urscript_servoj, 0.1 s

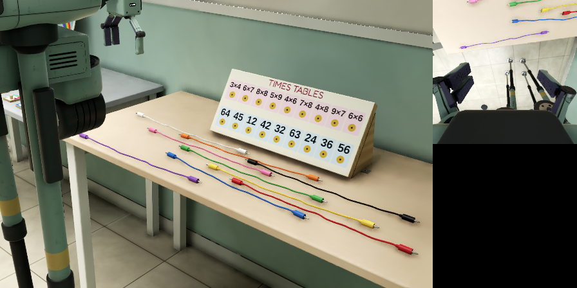R joints -98 108 49 116 -128 -115 -34, 484 183 333, 0 0 -100, 0 -100 0, 120. Torso joints 615. Base. Camera -227 -926 636, 63 66 -40, 73 -68 3
servoj([-1.7135, 1.8876, 0.8525, 2.0304, -2.2322, -2.0064, -0.5887])
rq_move(0)
set_torso([0.615])
set_base([0.000, 0.000, 0.0000])

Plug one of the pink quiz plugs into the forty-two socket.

servoj([-1.7120, 1.8888, 0.8535, 2.0309, -2.2320, -2.0056, -0.5901])
set_base([0.005, -0.023, 0.0130])
